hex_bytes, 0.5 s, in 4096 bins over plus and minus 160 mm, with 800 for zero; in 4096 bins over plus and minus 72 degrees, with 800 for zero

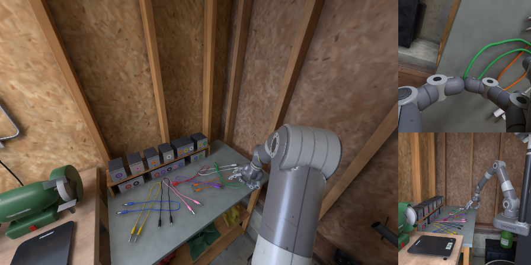R 292 690 565, -9 98 16, -79 -17 58, 0, tips 0 -13 159, 30 94 177, 0 8 162, -30 94 177. Base. Camera 737, 0 49 87, 100 0 0

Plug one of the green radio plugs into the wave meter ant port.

8257249A28378087FEFFF800800800800800800800800800800800800800800800
